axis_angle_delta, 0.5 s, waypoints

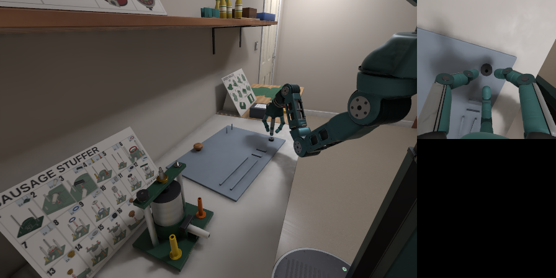R 401 -349 917, 0 0 -100, -92 40 0, 35, tips 0 -26 152, 22 13 152, -22 13 152. Base. Camera 238 673 1414, 42 -77 -47, -89 -46 -5

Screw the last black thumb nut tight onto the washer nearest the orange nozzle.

position: 0.0 0.0 -2.8; rotation: -0.24 -0.04 0.97 0.5; gripper: 4.2; thumb: 0.0 -0.3 0.0; index: 0.3 0.2 0.0; middle: -0.3 0.2 0.0
base: 0.0 0.0 0.0
